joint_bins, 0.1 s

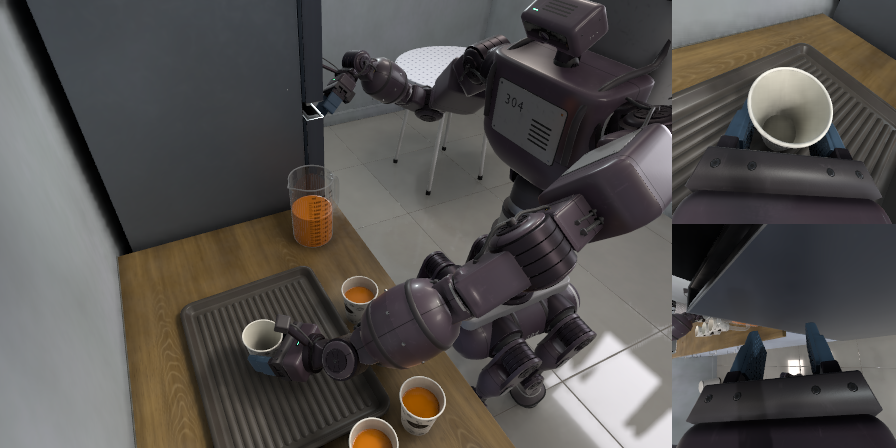R joints -8 44 36 127 -102 72 19, 449 -464 202, 76 37 -54, 5 -86 -51, 50. L joints 86 35 -122 50 -109 -29 42, 839 148 55, 66 -67 -35, -71 -70 0, 62. Torso joints 256. Camera 916 635 777, -32 -69 -65, -91 41 0

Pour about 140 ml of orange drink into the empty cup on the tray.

125 118 120 128 116 121 121 96 128 128 128 128 128 128 128 167 128
